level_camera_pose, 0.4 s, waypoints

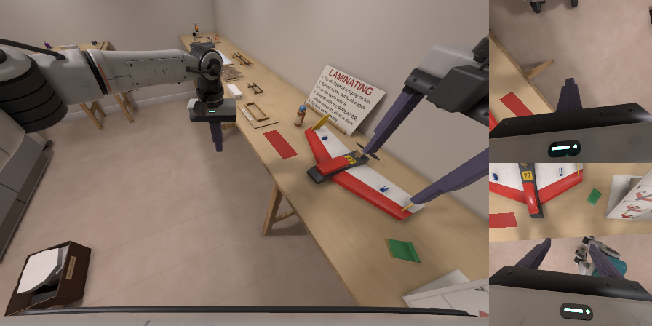R 259 217 177, 0 100 0, 20 0 -98, 98. L -87 387 413, 0 100 0, -100 0 -2, 0. Base. Head 0 49. Camera 505, 0 75 66, 100 0 0
R565554294500600500520500402098 L478597353500600500400500498000 B500500500 E500500

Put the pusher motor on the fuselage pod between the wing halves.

B512499378 E499500
